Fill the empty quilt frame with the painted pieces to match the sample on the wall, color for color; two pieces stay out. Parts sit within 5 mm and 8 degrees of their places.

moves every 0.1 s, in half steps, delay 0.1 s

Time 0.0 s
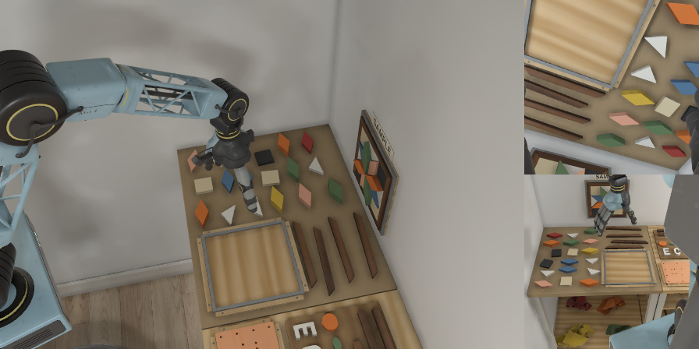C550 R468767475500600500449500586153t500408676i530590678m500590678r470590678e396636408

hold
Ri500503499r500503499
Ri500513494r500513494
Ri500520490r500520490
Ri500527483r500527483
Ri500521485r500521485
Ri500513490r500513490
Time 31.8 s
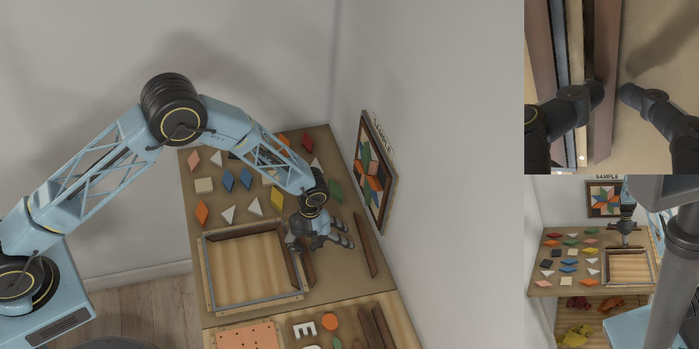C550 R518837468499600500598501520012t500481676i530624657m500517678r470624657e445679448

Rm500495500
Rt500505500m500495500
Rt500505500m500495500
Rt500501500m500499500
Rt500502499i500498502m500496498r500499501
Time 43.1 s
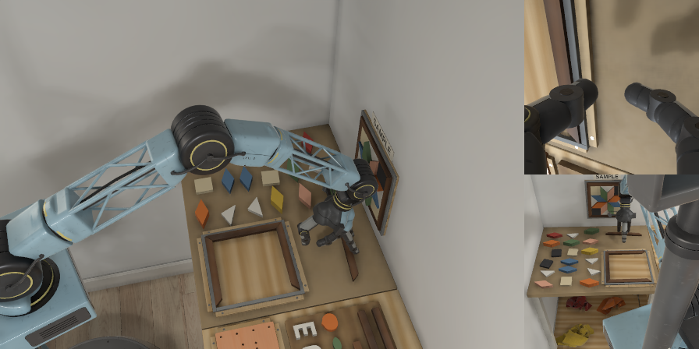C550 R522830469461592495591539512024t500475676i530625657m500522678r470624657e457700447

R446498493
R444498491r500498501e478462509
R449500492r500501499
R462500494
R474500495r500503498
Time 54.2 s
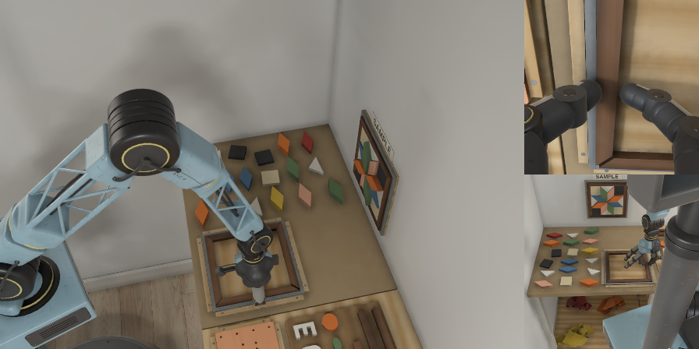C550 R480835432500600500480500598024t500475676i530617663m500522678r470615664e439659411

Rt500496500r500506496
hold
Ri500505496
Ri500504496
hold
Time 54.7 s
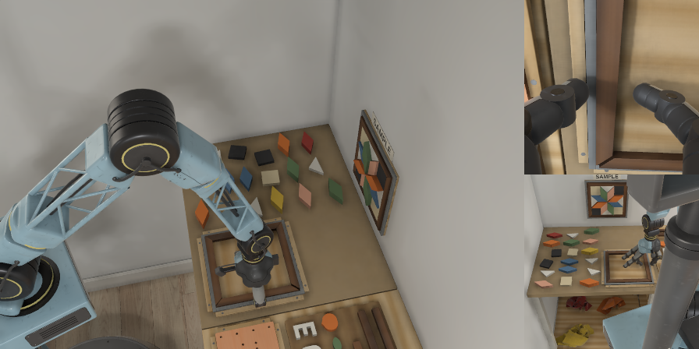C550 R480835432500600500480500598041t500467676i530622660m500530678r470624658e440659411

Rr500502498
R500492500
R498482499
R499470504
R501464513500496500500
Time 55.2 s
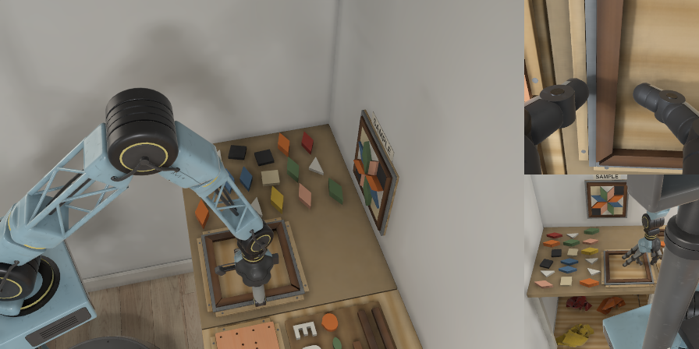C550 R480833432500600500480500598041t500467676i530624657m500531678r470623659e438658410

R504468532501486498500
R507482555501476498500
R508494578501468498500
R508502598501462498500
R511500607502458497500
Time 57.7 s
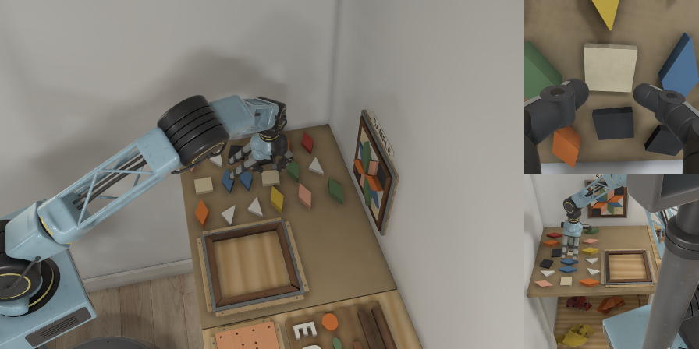C550 R490828540498599514400500490041t500467676i530625657m500531678r470623659e454692444

hold
R498508499
R497516500
R496522502
R498524503
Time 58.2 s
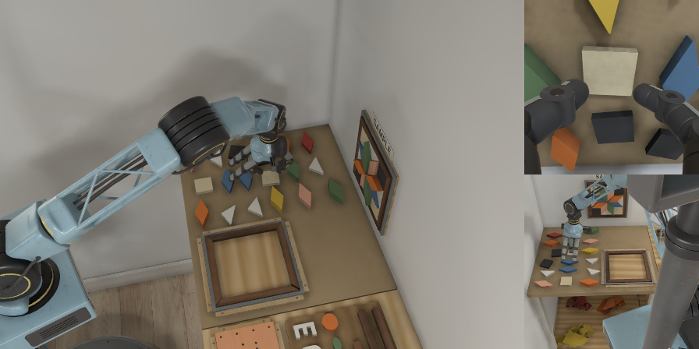C550 R490831540499599514400500490041t500467676i530625657m500531678r470623659e454693445

R499524502
R500520500
R500514500
R500508500
R500504500
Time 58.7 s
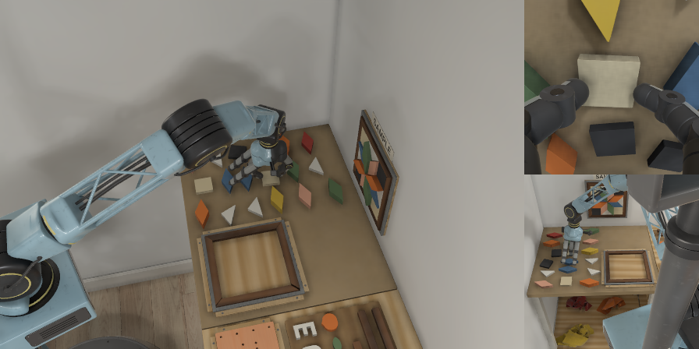C550 R490836541498599514400500490041t500467676i530625657m500531678r470623659e455696446

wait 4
Rt500502500m500498500r500502498
Rt500506500m500495500
hold
Rt500506500m500495500
Rt500506500m500499500
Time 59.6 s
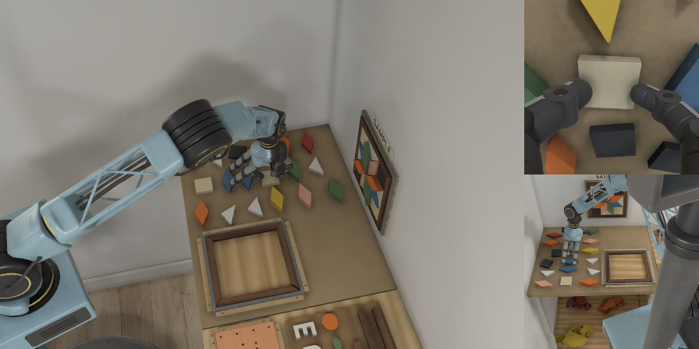C550 R490836541499599514400500490033t500471676i530625657m500527678r470622659e455696447

Rt500502499i500499501m500496499r500502498
Rt500503498i500494505m500494498r500499501
Ri500493506r500497503
Ri500492506r500496503
Ri500492506r500496503
Rt500504499i500493505r500497503
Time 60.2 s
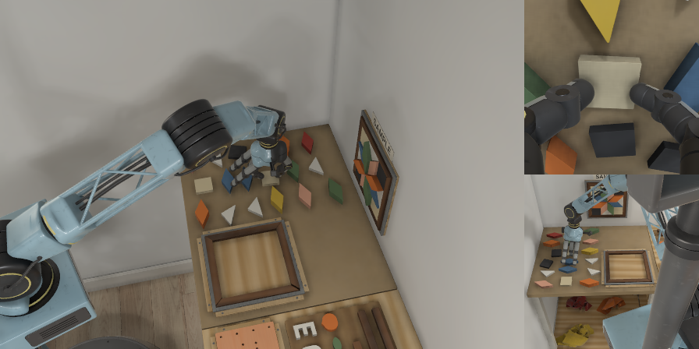C550 R490836541499599514400500490032t500472676i530618662m500527678r470618663e455696447

R500498500i500494504r500495503
R500488500i500495503r500497502
R498476499r500500499
R499460494
R499456484
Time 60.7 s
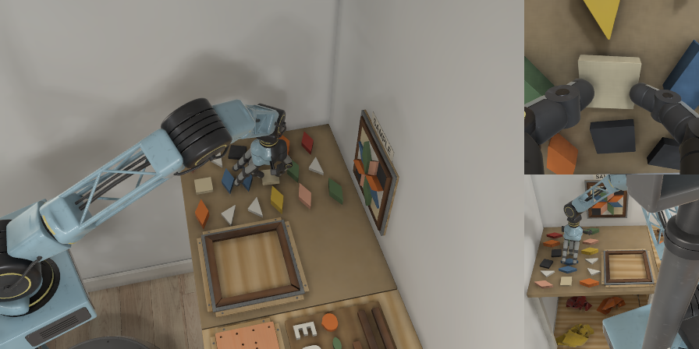C550 R490834541499599514400500490032t500472676i530609668m500527678r470609669e455694446

R499468464500498500500
R499484444500496500500
R497494423499496502500
R499498407499496502500
R498500402500496500500
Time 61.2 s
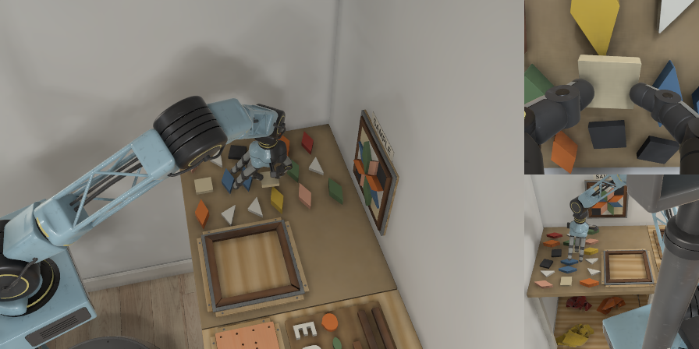C550 R489827529499599514401500488032t500472676i530609669m500527678r470609669e454686437

R497500399500494500500
R496500400499494502500
R497500399499496502500
R496500400499496502500
R496498400499496502500
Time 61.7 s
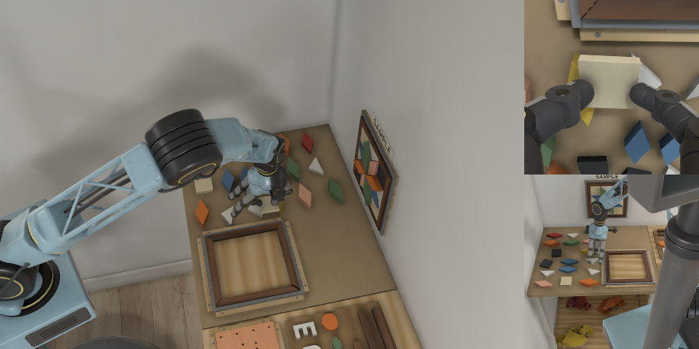C550 R489827503498599514401501484032t500472676i530609669m500527678r470609669e453678418

R496500408499496502500
R499500417499496502500
R498502439
R498506459500498500500
R500516480
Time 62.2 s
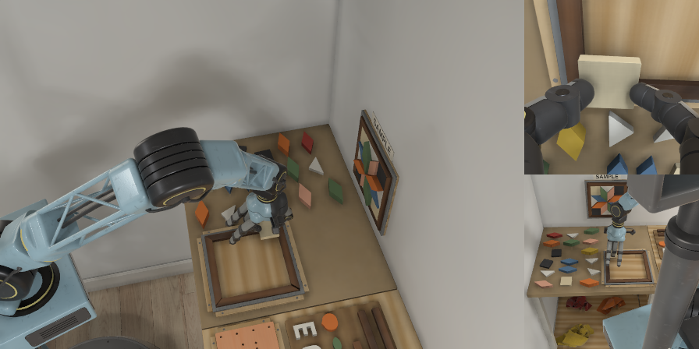C550 R488827480497599514402500481032t500472676i530609669m500527678r470609669e451673402

R500520493
R500514500499500502500
hold
hold
R500500500
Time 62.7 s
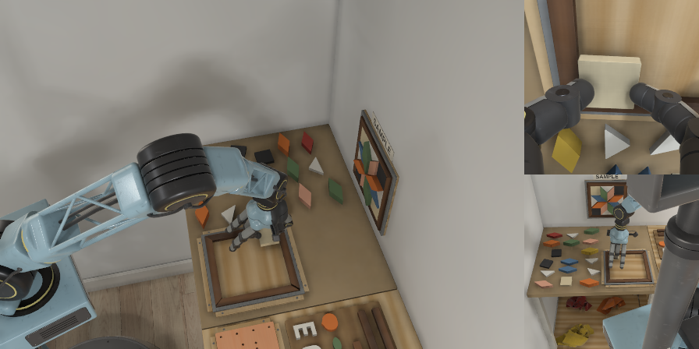C550 R488830478497599514402500480032t500472676i530609669m500527678r470609669e452675401

R500504500
R500506500
hold
hold
R500502500
R500506500
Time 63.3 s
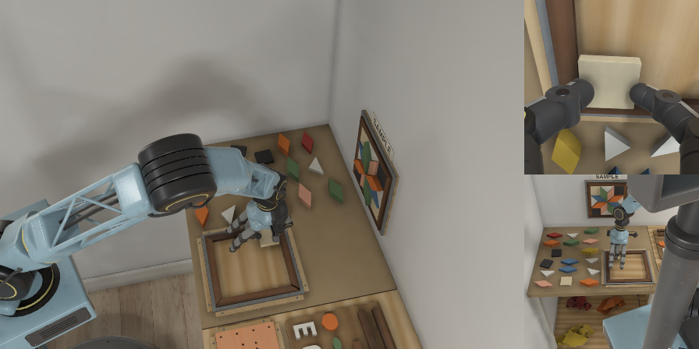C550 R488831478497599514402500480032t500472676i530609669m500527678r470609669e453675402

R500508500
R500508500
R500506500
R502506501
R502506504
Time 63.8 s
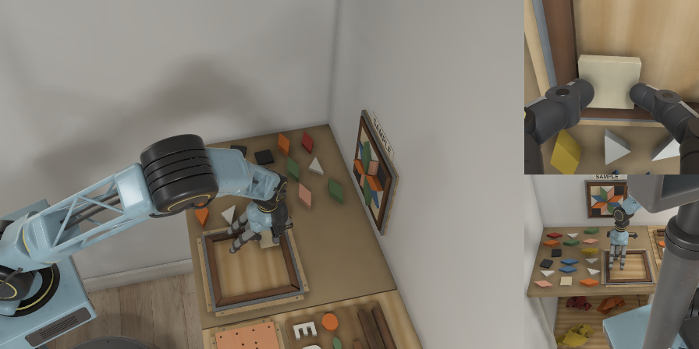C550 R488833478497599514402500480032t500472676i530609669m500527678r470609669e453676402

R502506504
hold
hold
hold
Rt500503499i500501500r500503498
Rt500500499i500507496m500498499r500505496
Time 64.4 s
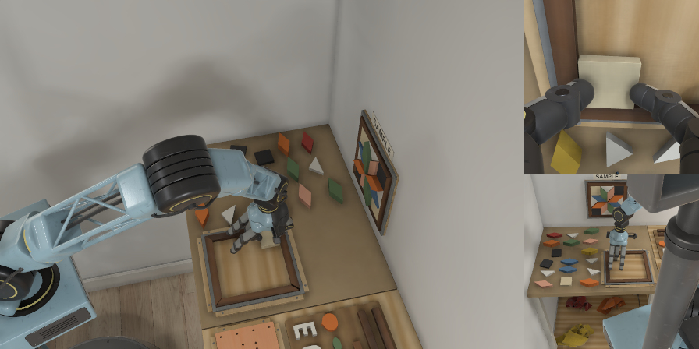C550 R489834478497599514402500480032t500472676i530609669m500527678r470609669e454677403

Rt500496500i500514490m500502500r500512490
Rt500495500i500513489m500504500r500511492
hold
Rr500505496
Rr500506494
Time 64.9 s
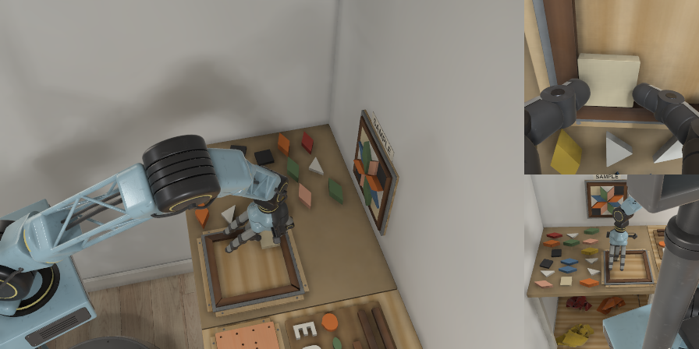C550 R489834478497599514402500480040t500467675i530623658m500530678r470619662e454677403

Ri500501500
Ri500500501r500504496
Ri500500501
R500494500r500505496
R500484500r500505496
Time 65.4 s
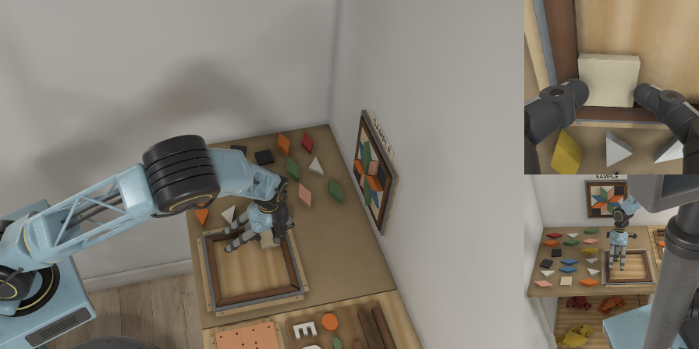C550 R489834478497599514402500480041t500467675i530625657m500531678r470621660e454677403

R499472504
R499466514r500501499
R498470533r500501499
R497484558
R497496582500498500500i500502498
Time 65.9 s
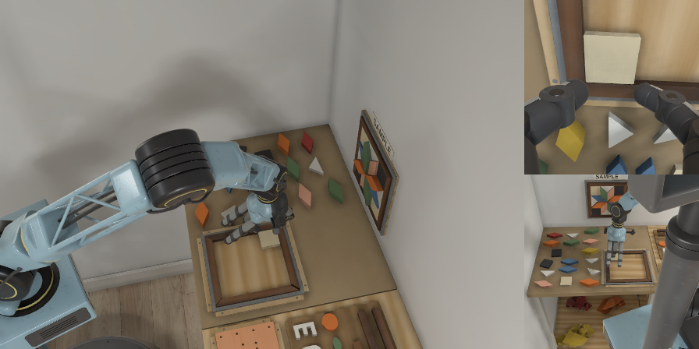C550 R488827483497599514402500480041t500467676i530623658m500531678r470623658e452674403

R497502599
R495500608500498500500
R496500611500496500500
R497500612
R496500611501498498500
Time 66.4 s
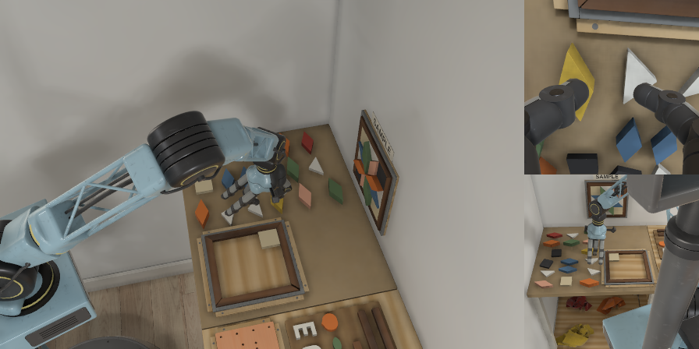C550 R487827510496599513403499478041t500467676i530623659m500531678r470623658e454680420

R496500611501498498500
R496500611501498498500
R496500611501498498500
R496500611501498498500
R495500608501498498500
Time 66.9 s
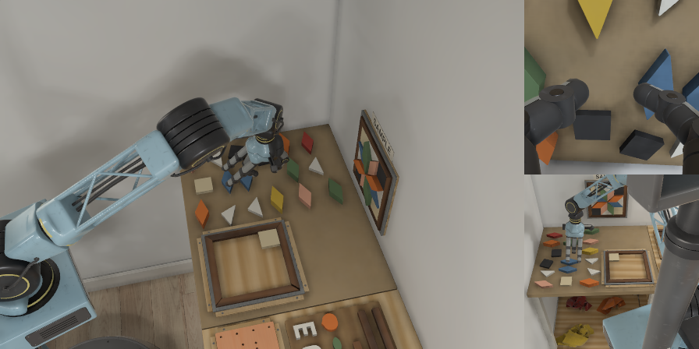C550 R486827540496599513403499476041t500467676i530623659m500531678r470623658e454690441

R496500604501498498500
R495500588501498498500
R496498566501498498500
R499502542
R501508518
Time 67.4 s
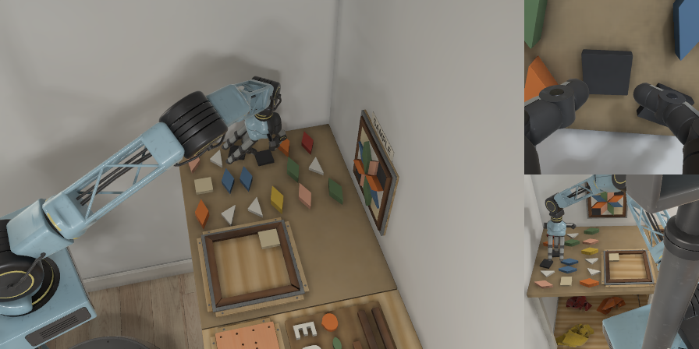C550 R485827563496599513403499474041t500467676i530623659m500531678r470623658e452701458

R501510506
hold
hold
hold
hold
R498506499
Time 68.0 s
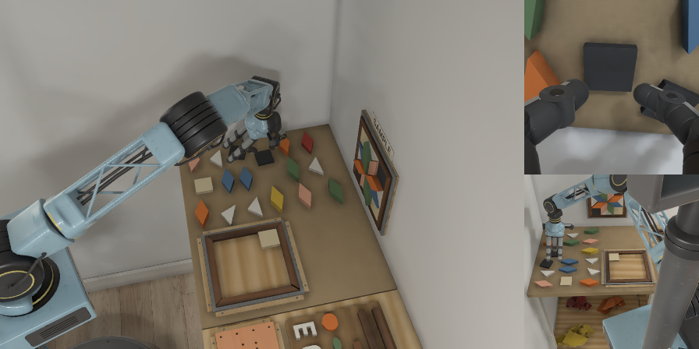C550 R485829564496599514403500474041t500467676i530623659m500531678r470623658e451703460

R498514499
R497524500500498500500
R497526500
R497524500
R500520500
